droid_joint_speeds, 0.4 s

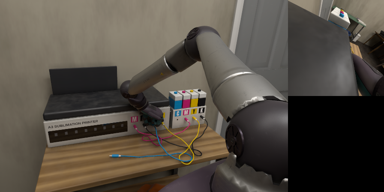R joints 26 73 42 70 98 -80 -27, 626 -155 841, 17 -6 -98, -40 -92 -1, 0, tips 14 37 105, 19 56 108, 6 45 63, -10 43 55, -22 42 51. Torso joints 726. Base. Camera -62 277 1296, 82 -45 -35, -48 -88 2

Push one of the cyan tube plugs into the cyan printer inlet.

[0.05, -0.04, -0.01, 0.14, -0.03, 0.05, 0.09, 0.97, -0.015, -0.046, 0.024, -0.008, 0.049, 0.024, 0.000, 0.000, 0.000, 0.000, 0.000, 0.000, 0.000, 0.000, 0.000, 0.000, 0.000, 0.000, 0.000]
